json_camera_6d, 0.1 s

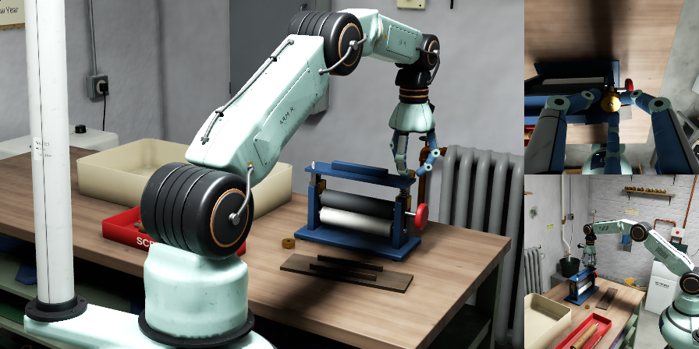R 312 -9 1546, 0 95 30, 44 27 -86, 32, tips 0 -27 147, 18 12 145, -19 15 147. Base. Camera 638, 0 -95 -30
{"arm": {"position": [0.312, -0.009, 1.546], "rotation": [0.898, -0.135, 0.418, 0.440, 0.266, -0.858], "gripper": 0.032, "thumb": [0.000, -0.027, 0.147], "index": [0.018, 0.012, 0.145], "middle": [-0.019, 0.015, 0.147]}, "base": [0.000, 0.000, 0.000]}

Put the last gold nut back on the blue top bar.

{"arm": {"position": [0.313, -0.009, 1.546], "rotation": [0.898, -0.135, 0.419, 0.440, 0.266, -0.858], "gripper": 0.035, "thumb": [0.000, -0.027, 0.147], "index": [0.022, 0.013, 0.145], "middle": [-0.022, 0.015, 0.147]}, "base": [0.000, 0.000, 0.000]}
